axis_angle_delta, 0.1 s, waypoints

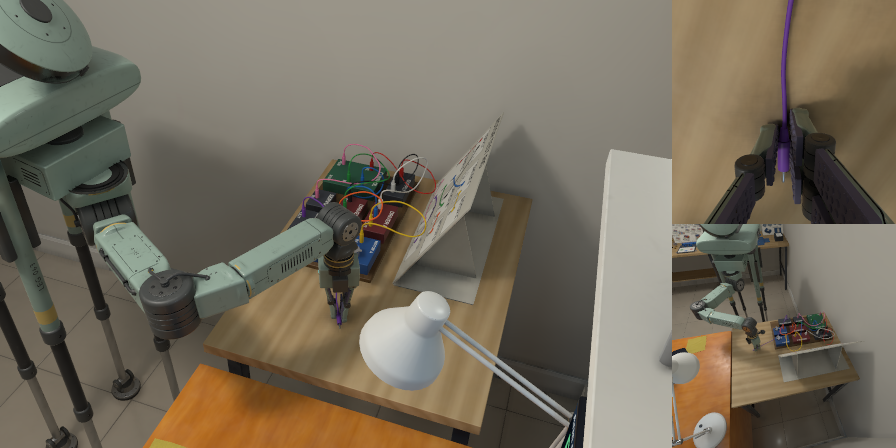R 693 197 18, 0 0 -100, 79 61 0, 9. Base. Camera 1243 -664 1059, -43 66 -61, 84 54 0

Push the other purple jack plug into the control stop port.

position: -0.7 0.3 2.0; gripper: 0.0
base: 0.0 0.0 0.0
